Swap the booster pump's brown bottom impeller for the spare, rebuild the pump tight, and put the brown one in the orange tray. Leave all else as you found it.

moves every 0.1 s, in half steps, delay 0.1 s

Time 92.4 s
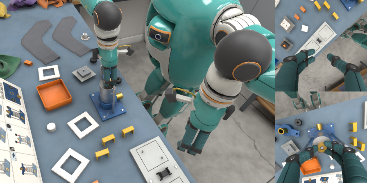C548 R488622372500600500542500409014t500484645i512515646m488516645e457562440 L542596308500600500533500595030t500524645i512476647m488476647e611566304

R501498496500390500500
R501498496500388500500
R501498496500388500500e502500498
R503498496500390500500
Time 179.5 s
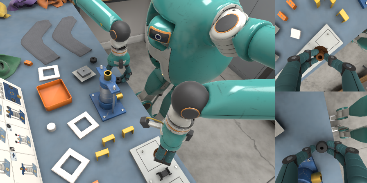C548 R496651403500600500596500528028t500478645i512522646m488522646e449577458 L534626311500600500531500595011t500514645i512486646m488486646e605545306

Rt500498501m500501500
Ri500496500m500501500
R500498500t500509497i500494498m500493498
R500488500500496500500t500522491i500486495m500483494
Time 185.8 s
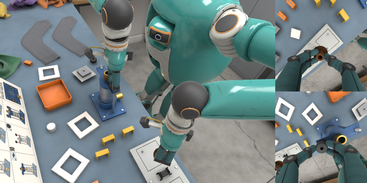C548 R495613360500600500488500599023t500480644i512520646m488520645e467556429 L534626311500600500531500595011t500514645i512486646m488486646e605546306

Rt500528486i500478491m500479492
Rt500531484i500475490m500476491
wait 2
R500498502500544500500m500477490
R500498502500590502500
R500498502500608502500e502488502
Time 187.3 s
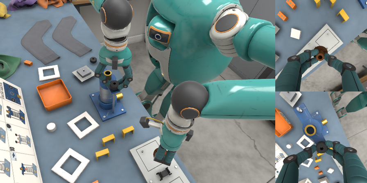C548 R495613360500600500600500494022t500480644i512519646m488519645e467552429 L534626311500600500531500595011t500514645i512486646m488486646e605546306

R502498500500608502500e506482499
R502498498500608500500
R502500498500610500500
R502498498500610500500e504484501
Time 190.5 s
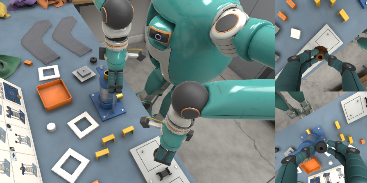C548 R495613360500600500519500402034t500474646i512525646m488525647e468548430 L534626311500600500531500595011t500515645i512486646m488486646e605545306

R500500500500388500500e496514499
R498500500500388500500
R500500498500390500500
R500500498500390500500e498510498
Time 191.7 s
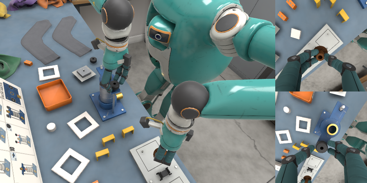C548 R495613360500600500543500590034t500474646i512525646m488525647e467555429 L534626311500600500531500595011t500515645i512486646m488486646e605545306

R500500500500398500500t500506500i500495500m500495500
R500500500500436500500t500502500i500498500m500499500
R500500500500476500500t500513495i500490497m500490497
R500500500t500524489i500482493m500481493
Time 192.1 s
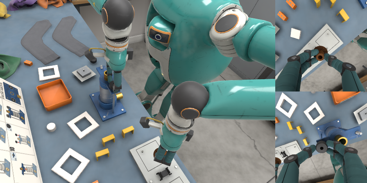C548 R495613360500600500476500597026t500478646i512522647m488521647e466557429 L534626311500600500531500595011t500515645i512486646m488486646e605546306

Rt500529485i500477490m500477490
R500498500500508500500t500526487i500480492m500480492
R498498500500546500500t500526488i500479492m500479492
R498498500500588500500t500524489i500481493m500481493e502490500
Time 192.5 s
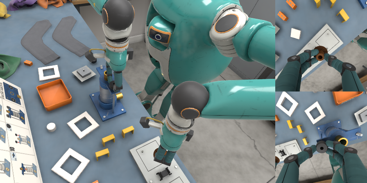C548 R496614360500600500476500597022t500481645i512520646m488519646e466557429 L534626311500600500531500595011t500515645i512486646m488486646e605545306

R498498502500608500500t500520492i500485495m500484495
R498498502500612500500
R498498502500610500500e500488502
R500498502500610500500t500520492m500485494
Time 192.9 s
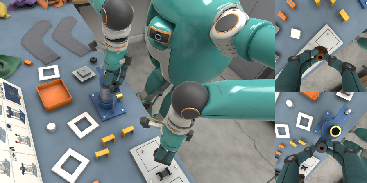C548 R495614360500600500548500588023t500480645i512520646m488519646e467556429 L534626311500600500531500595011t500515645i512486646m488486646e605545306

R500498502500610502500
R500498502500610500500t500523490i500483494m500483493e502486500
R500498502500612500500i500482493m500482493
R502498502500612500500
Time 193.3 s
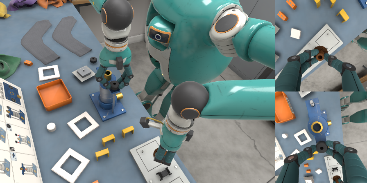C548 R495614360500600500597500524022t500480645i512520646m488519646e467553429 L534626311500600500531500595011t500515645i512486646m488486646e605545306

R502498502500612500500i500483494e502486500
R502498502500610500500
R502498502500610500500
R502498502500612500500e504486501
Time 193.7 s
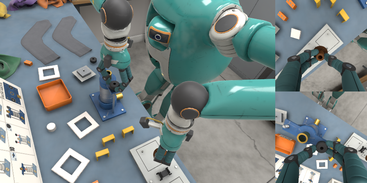C548 R495614360500600500583500444022t500480645i512520646m488519646e467551429 L534626311500600500531500595011t500515645i512486646m488486646e605546306

R502500500500612500500t500525489i500481493m500481493
R502500500500610500500e506480501
R502498500500610500500
R502498500500610500500t500522490i500484494m500483493
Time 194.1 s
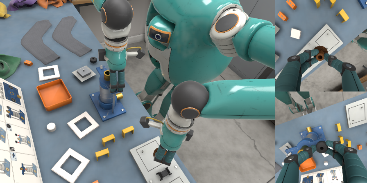C548 R495614360500600500514500401022t500480645i512520646m488519646e468547430 L534626311500600500531500595011t500515645i512486646m488486646e605546306

R502498498500612500500t500517493i500488496m500487495e508482499
R502498498500612500500
R502500498500610500500t500519493i500486496m500486495
R502500498500610500500t500520491i500485494m500484494e510478497
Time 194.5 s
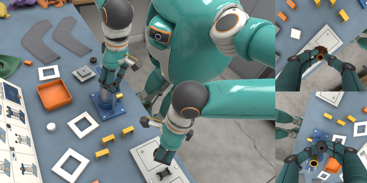C548 R495614360500600500436500423023t500480645i512520646m488519646e469544430 L534626311500600500531500595011t500515645i512486646m488486646e605545306

R500500498500612500500t500523490i500483494m500482493
R500500498500612500500t500524489i500482493m500481493
R500498498500612500500t500525488i500481493m500480492e515476496
R498500498500610500500t500518493i500487496m500486495
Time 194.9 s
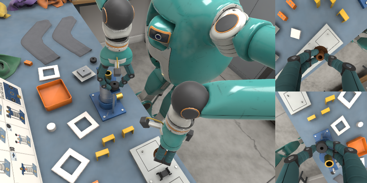C548 R496614360500600500400500496022t500480645i512520646m488519646e471540429 L534626311500600500531500595011t500515645i512486646m488486646e605546306

R498500498500610500500t500506498i500495499m500495499
R498500500500596500500t500499500i500501500m500501500
R498500500500520500500t500498500i500502500m500502500e506492497
R500500500502434500500t500497500i500503500m500503500
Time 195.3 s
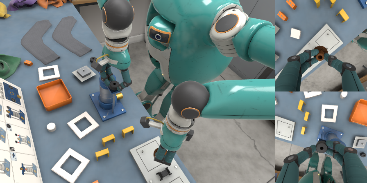C548 R496614360500600499427501568024t500479645i512520647m488520647e474535429 L534626311500600500531500595011t500515645i512486646m488486646e605545306

R500500502500396500500t500497500i500504500m500504500
R500500502500390500500i500503500e485522504
R500500502500390500500
R502500500500390500500t500499500
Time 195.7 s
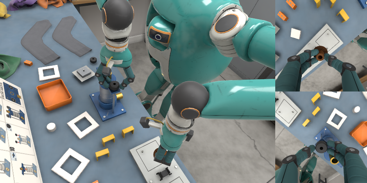C548 R495614360500600500401500512032t500475646i512524647m488524647e472539429 L534626311500600500531500595011t500515645i512486646m488486646e605545306

R500502500500388498500e490520501
R500500502500388500500t500499500
R498498502500388500500
R498500500500390500500e492518501
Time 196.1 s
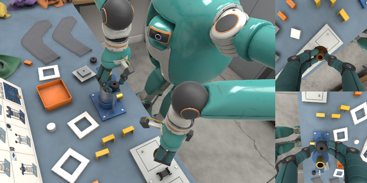C548 R496614360500600500425500434033t500474646i512525647m488525647e470543429 L534626311500600500531500595011t500515645i512486646m488486646e605546306

R500500500500390500500
R500500500500390500500e496516497
R500498498500390498500
R500500500500388500500e496514499
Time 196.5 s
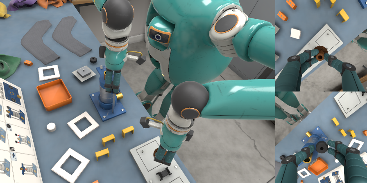C548 R495614360500600500498500400034t500474646i512525647m488525647e468547430 L534626311500600500531500595011t500515645i512486646m488486646e605545306

R498502500500388500500
R498500500500390500500e498512498
R500500498500390500500
R500500498500390500500
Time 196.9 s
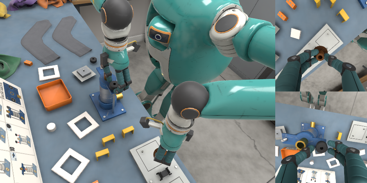C548 R495614360500600500573500432034t500474646i512525647m488525647e467550430 L534626311500600500531500595011t500515645i512486646m488486646e605545306

R500500500500388500500e498510498
R500500500500388500500
R500500500500390500500
R500500498500390500500e500508498 Lt500485493i500512495
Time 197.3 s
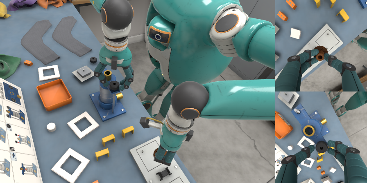C548 R495614360500600500600500509034t500474646i512525647m488525647e467553429 L534626311500600500531500595011t500515645i512486646m488486646e605546306

R500500498500390500500
R502500500500388500500
R502500500500390500500e500506498
R500500498500388500500t500505500i500495500m500496500
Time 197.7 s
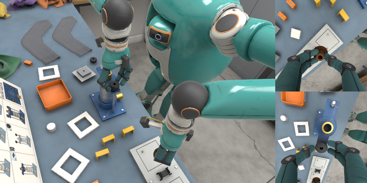C548 R495614360500600500561500579034t500474646i512525647m488525647e466556429 L534626311500600500531500595011t500514645i512486646m488486646e605545306

R500500498500390500500m500495500
R500500500500398500500t500505500i500495500m500495500e498506500
R500500500500436500500t500501500i500499500m500499500
R500500500500476500500t500513495i500490496m500491497
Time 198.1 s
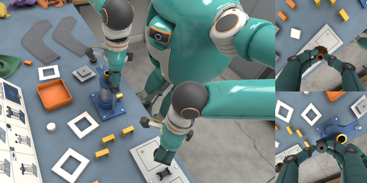C548 R495614360500600500484500599027t500478646i512522647m488521647e466557429 L534626311500600500531500595011t500514645i512486646m488486646e605546306

Rt500525488i500480492m500481492
Rt500532483i500475489m500475489
R500498502500508500500t500531483m500475489
R500498502500548500500t500532483i500475489m500475489
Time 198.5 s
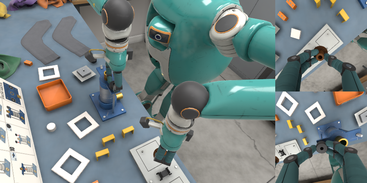C548 R495614360500600500474500596022t500480645i512519646m488519646e466557429 L534626311500600500531500595011t500514645i512486646m488486646e605545306

R500498502500588500500e502490500
R500498502500608500500
R500498502500612500500i500476490m500475489
R500498502500612500500e500490500
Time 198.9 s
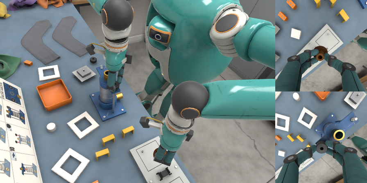C548 R495614360500600500528500596022t500480644i512519646m488519646e467556429 L534626311500600500531500595011t500514645i512486646m488486646e605545306

R502498502500612500500
R502498502500612500500
R502498500500610500500e504486499
R502498500500610500500
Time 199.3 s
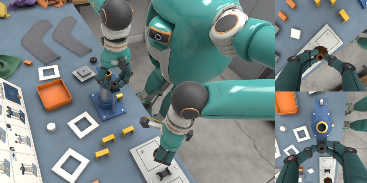C548 R495614360500600500590500543022t500480644i512519646m488519646e466555429 L534626311500600500531500595011t500514645i512486646m488486646e605545306

R502498500500610502500
R502498500500610500500e502486500
R502498500500610500500
R502498500500612500500
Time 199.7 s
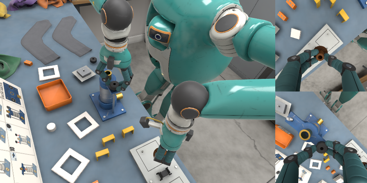C548 R495614360500600500593500463022t500480644i512519646m488519646e467552429 L534626311500600500531500595011t500514645i512486646m488486646e605546306

R502498500500612502500e504484501
R502498498500612502500
R502498498500612500500e506482501
R500498498500610500500
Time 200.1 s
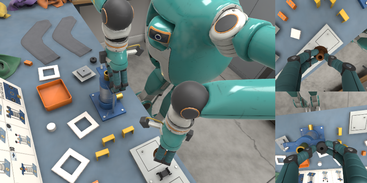C548 R495614360500600500534500406022t500480645i512519646m488519646e467549429 L534626311500600500531500595011t500514645i512486646m488486646e605545306

R500498498500610500500
R500498498500612500500e506482501
R500498498500612500500
R500498498500612500500
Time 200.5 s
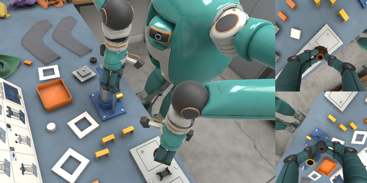C548 R496614360500600500454500411022t500480645i512519646m488519646e469546430 L534626311500600500531500595011t500514645i512486646m488486646e605545306

R500498500500610500500e510476497
R498498500502610500500
R498500500502612500500
R498500500500612502500
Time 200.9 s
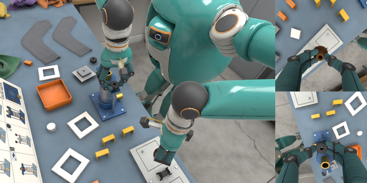C548 R496614360500600500403500475022t500480645i512519646m488519646e471541429 L534626311500600500531500595011t500514645i512486646m488486646e605546306

R498498500500610500500t500525489i500481493m500481493e514474498
R498498500500610500500t500509497i500493498m500493498
R498500502500596500500t500499500i500501500m500501500
R500500502500518500500t500498500i500502500m500502500
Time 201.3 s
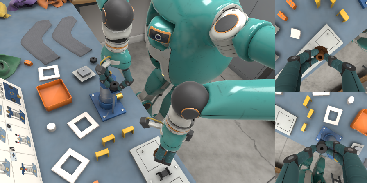C548 R496614360500600500417500555023t500480645i512519646m488519646e473536429 L534626311500600500531500595011t500514645i512486646m488486646e605546306

R500500502500436500500t500497500i500503500m500503500e492512501
R500500502500396500500m500503500
R500500502500390500500i500502500
R502500500500390500500t500500499e490520501
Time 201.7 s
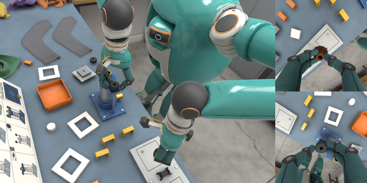C548 R495614360500600500405500532029t500476645i512522646m488522646e472538429 L534626311500600500531500595011t500514645i512486646m488486646e605546306

R500500500500390500500i500502500m500501500
R500500500500388500500i500501500
R500502502500388498500t500499501i500501500m500501500e492518501
R500500500500390500500i500501500
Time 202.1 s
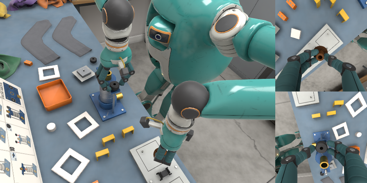C548 R495614360500600500413500451031t500476644i512524646m488524646e469543430 L534626311500600500531500595011t500514645i512486646m488486646e605546306

R500498500500390500500t500498501m500501500
R500500500500388500500e494518499
R498500500500390500500
R500500500500390500500
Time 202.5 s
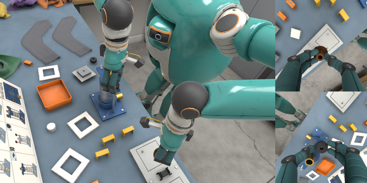C548 R495614360500600500478500402033t500474645i512524646m488524646e468547430 L534626311500600500531500595011t500514645i512486646m488486646e605546306

R500502500500388500500e496514497
R500500500500388500500
R498498500500390500500
R500498498500390500500e500510498
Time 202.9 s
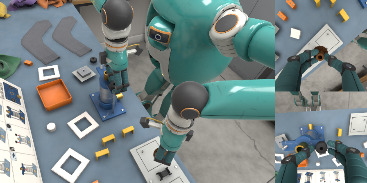C548 R495614360500600500557500418034t500474645i512524646m488525646e467550429 L534626311500600500531500595011t500514645i512486646m488486646e605546306

R500502500500388500500
R500500498500388500500
R500502498500390500500e500508498
R500500498500390500500
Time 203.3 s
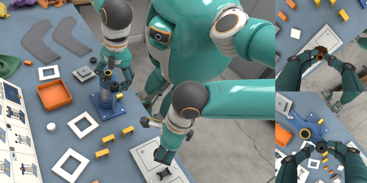C548 R495614360500600500599500488034t500474645i512524646m488525646e467554429 L534626311500600500531500595011t500514645i512486646m488486646e605546306

R500498500500390500500
R500500500500390500500e498510500
R500500500500388500500
R500500500500388500500
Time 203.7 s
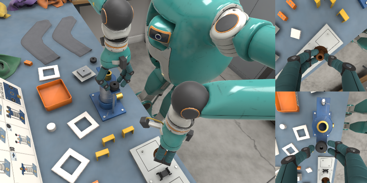C548 R495614360500600500576500565034t500474645i512524646m488525646e467555429 L534626311500600500531500595011t500514645i512486646m488486646e605546306

R500500500500388500500t500504500i500496500m500496500e500504498
R502500500500390500500t500505500
R502500500500398500500i500496500m500496500
R502500500500434500500t500502500i500496500m500496500
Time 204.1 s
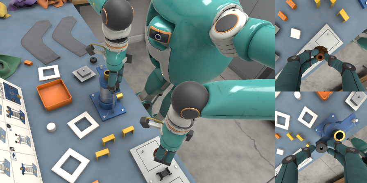C548 R495614360500600500503500600029t500477645i512522646m488522646e466557429 L534626311500600500531500595011t500514645i512486646m488486646e605546306

R500500500t500506498i500496499m500496499
Rt500519492i500486495m500487495
Rt500530485i500477491m500478491
R500500500500508500500t500532483i500475489m500476490
